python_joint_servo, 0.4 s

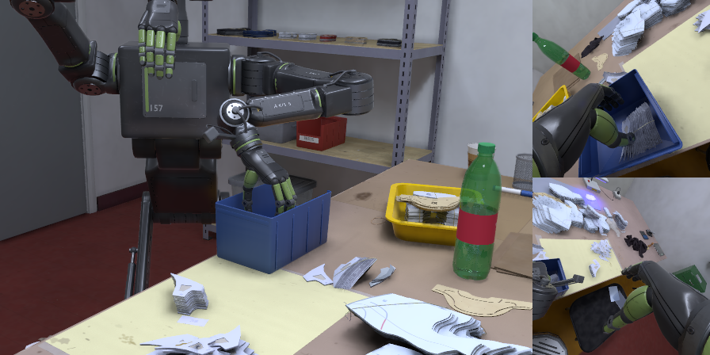R joints 130 15 -87 96 -86 93 -99, 426 18 399, 0 0 -100, 100 0 0, 96, tips 15 -12 123, 21 106 124, 4 106 125, -13 107 122, -28 104 102. L joints 89 44 -99 121 54 -104 129, 453 217 98, 5 -4 -100, -60 -80 0, 62, tips 15 -8 125, 21 -85 125, 4 -85 126, -12 -85 121, -28 -88 109. Torso joints 341. Camera 1736 142 558, -96 6 -28, 5 100 2
right.servo_j([2.274, 0.266, -1.523, 1.673, -1.509, 1.629, -1.732])
right.gripper.move(0.096)
right.move_thumb(0.015, -0.012, 0.123)
right.move_index(0.021, 0.106, 0.124)
right.move_middle(0.004, 0.106, 0.125)
right.move_ring(-0.013, 0.107, 0.122)
right.move_little(-0.028, 0.104, 0.102)
left.servo_j([1.561, 0.774, -1.726, 2.110, 0.943, -1.812, 2.260])
left.gripper.move(0.062)
left.move_thumb(0.015, -0.008, 0.125)
left.move_index(0.021, -0.085, 0.125)
left.move_middle(0.004, -0.085, 0.126)
left.move_ring(-0.012, -0.085, 0.121)
left.move_little(-0.028, -0.088, 0.109)
torso.move(0.341)

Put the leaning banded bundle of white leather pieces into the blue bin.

right.servo_j([2.274, 0.265, -1.524, 1.672, -1.510, 1.628, -1.732])
left.servo_j([1.803, 0.834, -1.765, 2.038, 1.149, -1.784, 2.103])
left.gripper.move(0.061)
left.move_thumb(0.015, -0.009, 0.125)
left.move_middle(0.004, -0.086, 0.125)
left.move_little(-0.027, -0.087, 0.109)
